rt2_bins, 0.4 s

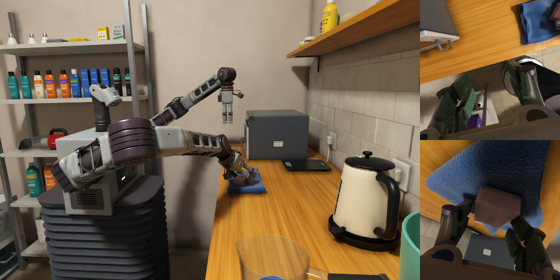R 607 49 54, 45 55 -70, -78 63 -1, 70. L 533 344 257, 0 -1 -100, 1 -100 1, 66. Camera 565 -1004 434, -9 97 -21, 100 9 -3

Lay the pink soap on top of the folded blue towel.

0 128 127 129 128 128 128 81 128 128 128 128 128 128 106
